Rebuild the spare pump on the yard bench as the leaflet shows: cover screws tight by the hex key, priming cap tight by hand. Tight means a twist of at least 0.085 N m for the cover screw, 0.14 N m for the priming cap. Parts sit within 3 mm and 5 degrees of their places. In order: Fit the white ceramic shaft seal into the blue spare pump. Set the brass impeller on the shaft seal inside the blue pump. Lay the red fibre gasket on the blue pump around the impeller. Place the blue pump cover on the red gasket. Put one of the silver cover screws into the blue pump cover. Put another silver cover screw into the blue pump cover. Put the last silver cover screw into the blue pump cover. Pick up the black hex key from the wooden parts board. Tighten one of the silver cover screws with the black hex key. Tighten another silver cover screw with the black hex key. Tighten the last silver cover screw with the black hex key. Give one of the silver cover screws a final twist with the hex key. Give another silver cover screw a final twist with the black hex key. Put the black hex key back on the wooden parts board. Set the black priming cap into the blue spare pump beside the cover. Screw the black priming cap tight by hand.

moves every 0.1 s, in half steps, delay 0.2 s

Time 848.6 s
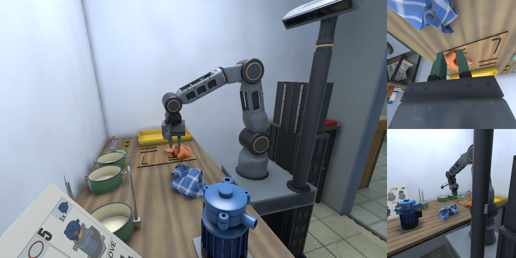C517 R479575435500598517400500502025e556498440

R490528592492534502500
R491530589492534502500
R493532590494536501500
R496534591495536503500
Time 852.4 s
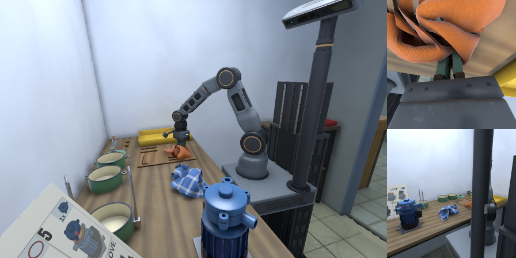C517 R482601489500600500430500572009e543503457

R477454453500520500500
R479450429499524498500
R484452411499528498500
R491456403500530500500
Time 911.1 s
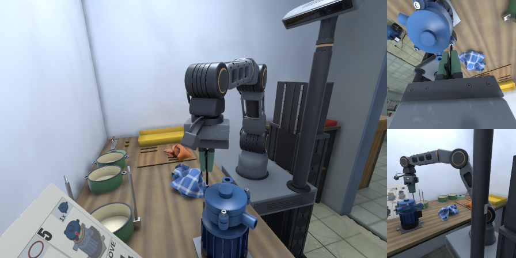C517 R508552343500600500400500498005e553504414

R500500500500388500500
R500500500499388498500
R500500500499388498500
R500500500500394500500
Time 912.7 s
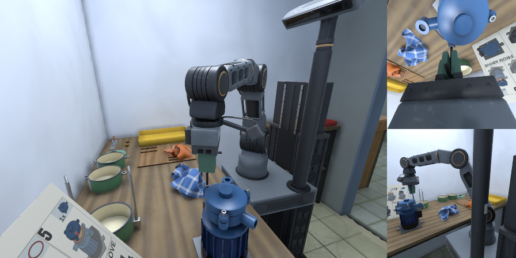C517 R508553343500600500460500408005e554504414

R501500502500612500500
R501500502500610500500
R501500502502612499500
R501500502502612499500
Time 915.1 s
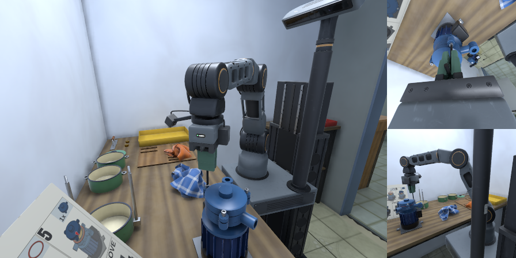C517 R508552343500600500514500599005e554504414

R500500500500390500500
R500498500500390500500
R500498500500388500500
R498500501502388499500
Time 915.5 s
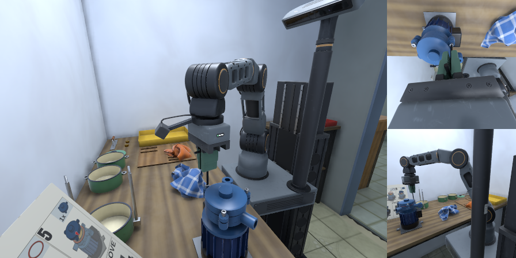C517 R508552343500600500437500577005e554504414

R498500501502388499500
R500500500500390500500
R500500500500392500500
R500500500500398500500
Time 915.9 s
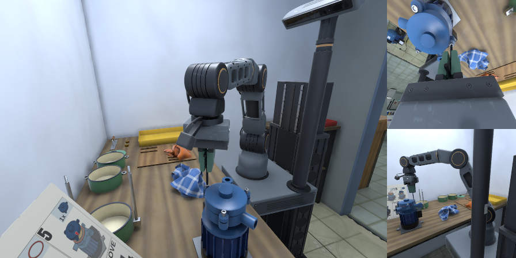C517 R508552343500600500400500505005e553504414

R500502500500410500500
R501506502500446500500
R500510500
R500508500
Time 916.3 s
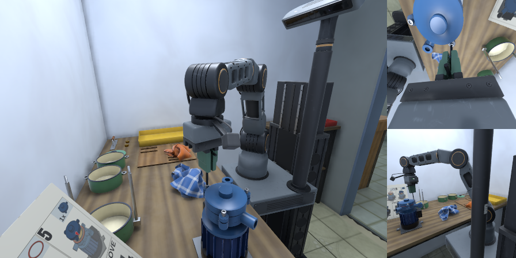C517 R508552343499600500420500440005e554504414

hold
R501502502500500500500
hold
hold
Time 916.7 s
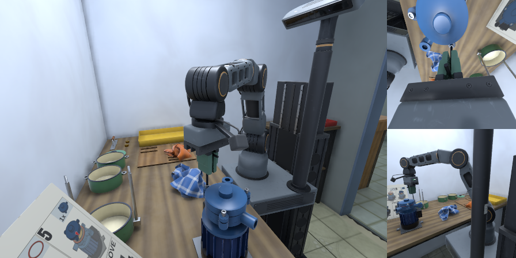C517 R508553343499600500422499437005e554504414

R500500500502546499500
R498500501502592499500
R498500501500610500500
R498500501500612500500
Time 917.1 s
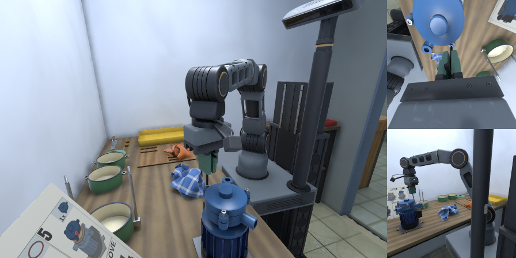C517 R508553343500600500406500466005e553504414

R500500500500612500500
R501500502500612500500
R501500502500612500500
R500500500500612500500
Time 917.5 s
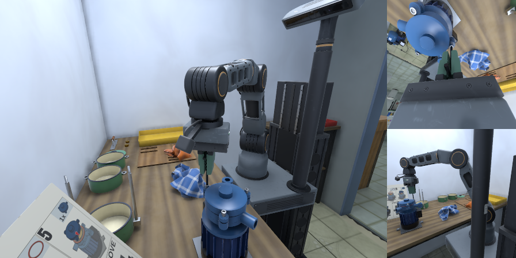C517 R508553343500600500411500546005e553504414

R500500500500612500500
R501500502500612500500
R501500502500612500500
R500500500500610500500
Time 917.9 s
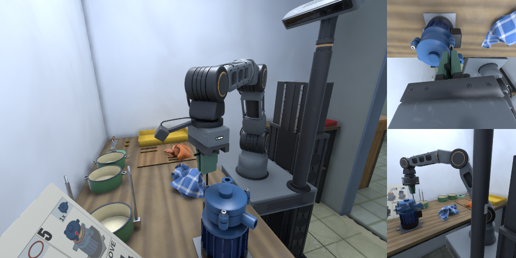C517 R508554343499600500475500597005e554504414

R500500500500610500500
R500500500500612500500
R500500500500612500500
R500500500500610500500
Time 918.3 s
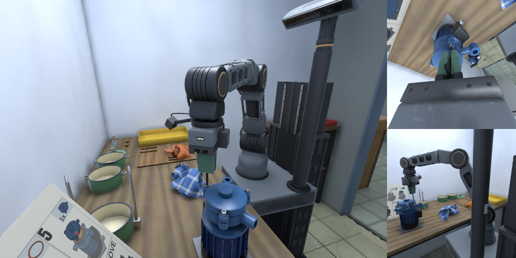C517 R508554343500600500555500584005e553504414

R500500500500612500500
R500500500500612500500
R500500500500612500500
R500500500498604501500
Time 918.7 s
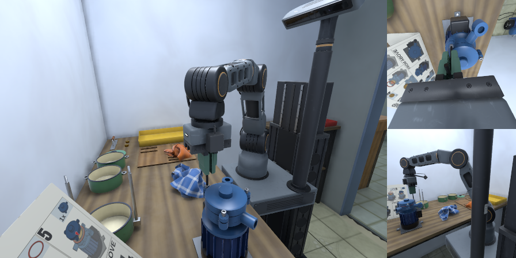C517 R508554343500600500599500517005e553504414

R500494500498566501500
R500490500500516500500
R500490500500458500500
R500496500500412500500
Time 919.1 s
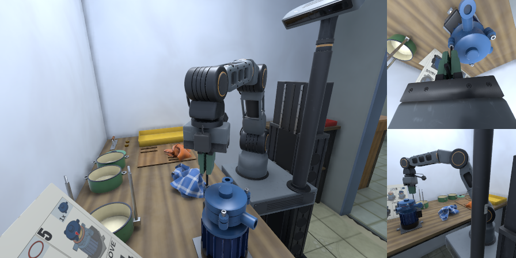C517 R508553343500600500595500469005e553504414

R500498500500392500500
R500500500500388500500
R500500500500388500500
R500500500500388500500
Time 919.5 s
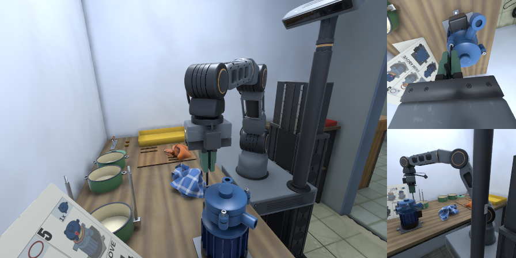C517 R508552343500600500592500540005e553504414

R500500500500388500500
R500500500500388500500
R500500500500390500500
R500498500502390499500
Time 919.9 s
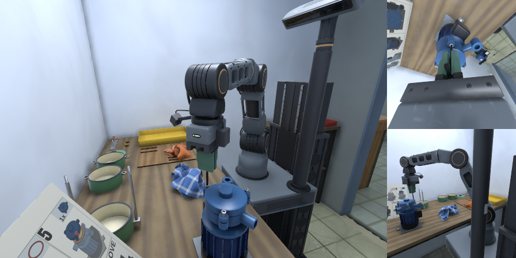C517 R508552343499600500532500595005e554504414

R498498501502390499500
R498500501500388500500
R501502502499388498500
R500500500500388500500
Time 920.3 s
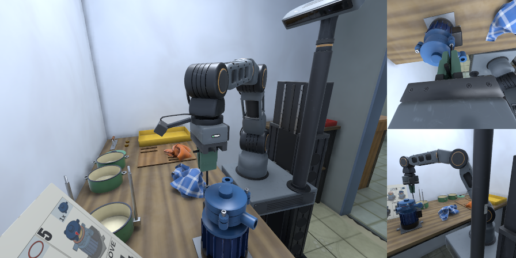C517 R508552343500600500452500588005e553504414

R500500500500388500500
R500500500500388500500
R500500500500388500500
R500498500500388500500
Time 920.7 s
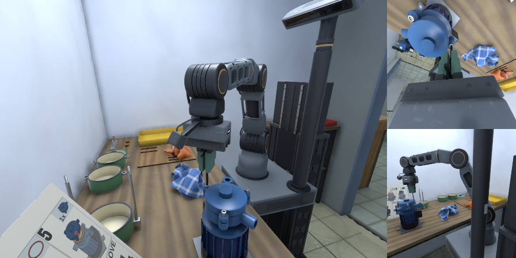C517 R508552343500600500403500524005e553504414

R500498500500388500500
R500500500500394500500
R500500500500420500500
R500502500500450500500
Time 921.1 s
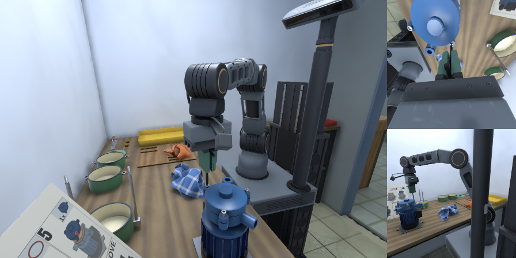C517 R508552343500600500416500445005e553504414

R500506500500476500500
R500510500
R501508502
hold
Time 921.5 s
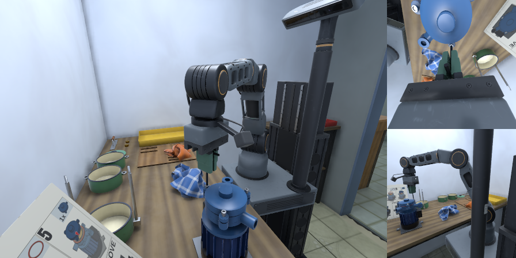C517 R508553343500600500431500427005e553504414

hold
R500502500502546499500
R500502500502592499500
R500502500500610500500
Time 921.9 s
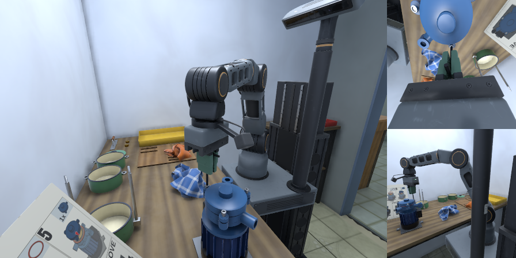C517 R508554343500600500423500437005e554504414

R500502500500612500500
R500502500500612500500
R500502500500612500500
R500502500500612500500
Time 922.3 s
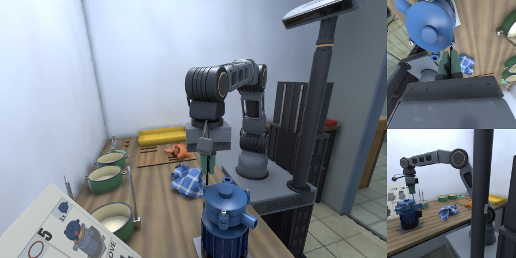C517 R508554343500600500401500514005e553504414

R500502500500612500500
R500502500500612500500
R501502502500612500500
R501502502500610500500
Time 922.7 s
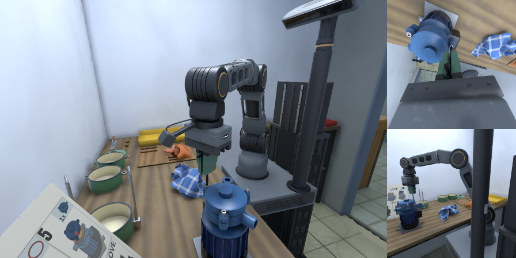C517 R508554343499600500444500583005e553504414

R500502500500610500500
R500502500500612500500
R500502500500612500500
R500502500500612500500
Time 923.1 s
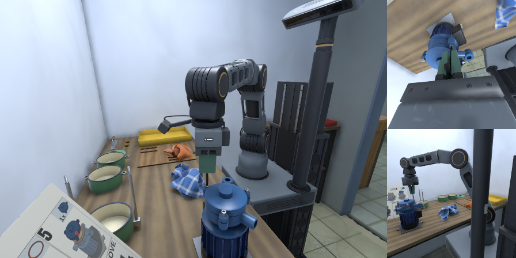C517 R508554343499600500524500597005e554504414

R500502500500612500500
R500502500500610500500
R500502500500612500500
R500502500500612500500
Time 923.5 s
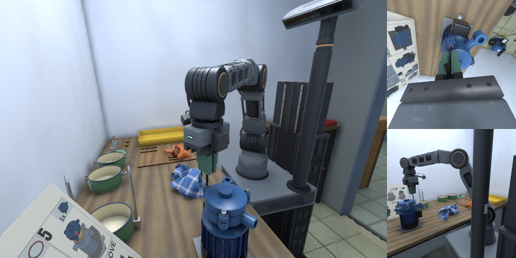C517 R508554343500600500592500539005e553504414

R500500500500604500500
R500494500500566500500
R500490500500516500500
R500490500498458501500
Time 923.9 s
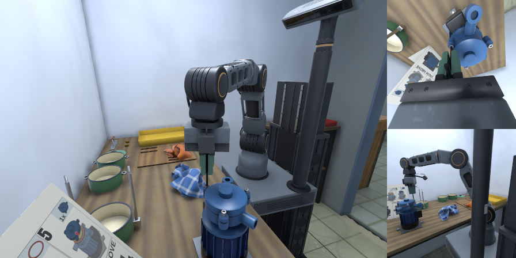C517 R508554343500600500598500481005e553504413

R500496500498412501500
R500498500500392500500
R500498500502388499500
R500500500500388500500
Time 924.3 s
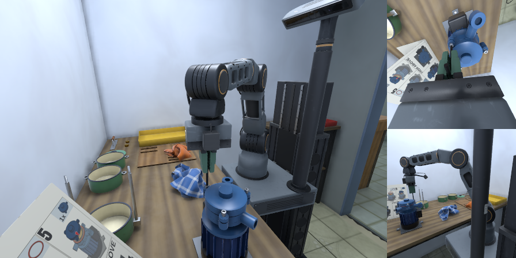C517 R508552343499600500594501533005e554504414

R500500500499390498500
R501500502499390498500
R498500501500388500500
R498500501500388500500
